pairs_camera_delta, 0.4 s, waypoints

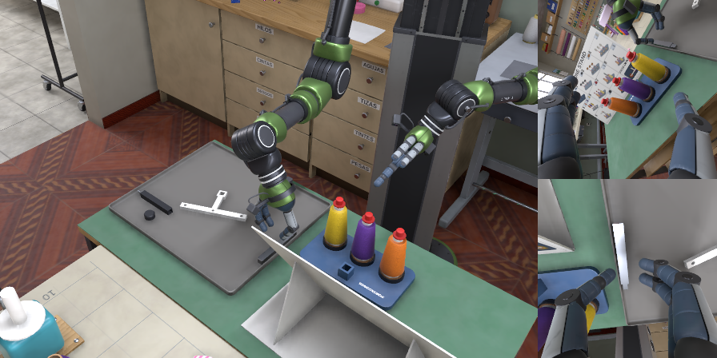R 15 118 1270, -3 75 66, -76 -45 47, 31, tips 0 -25 145, 12 24 147, -12 23 146. L 283 -19 1268, -68 65 -34, -13 35 93, 126, tips 0 75 145, 12 -74 147, -12 -74 147. Base. Camera 1787, 0 -77 -63

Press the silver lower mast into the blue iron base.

R: position x=-2 y=+11 z=+9 rotation rx=-0.1 ry=+0.2 rz=+0.7 grip=+1 thumb thumb_x=+0 thumb_y=+0 thumb_z=+0 index index_x=+0 index_y=+0 index_z=+0 middle middle_x=+0 middle_y=+0 middle_z=+0 | L: position x=+0 y=+0 z=+0 rotation rx=+0.0 ry=-0.1 rz=+0.0 index index_x=+0 index_y=+0 index_z=+0 middle middle_x=+0 middle_y=+0 middle_z=+0 | base forward=+0 left=+0 turn_left=+0.0
